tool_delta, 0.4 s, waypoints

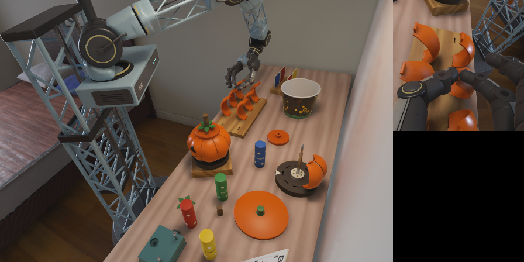R 127 669 1131, -51 64 -58, -83 -21 51, 0, tips 0 -11 176, 30 51 178, 0 11 176, -30 50 178. Base. Camera 818, -9 64 77, 99 14 0

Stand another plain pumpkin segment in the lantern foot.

R612506434512500495500t500508497i500501501m500487494r500500500 B500500500
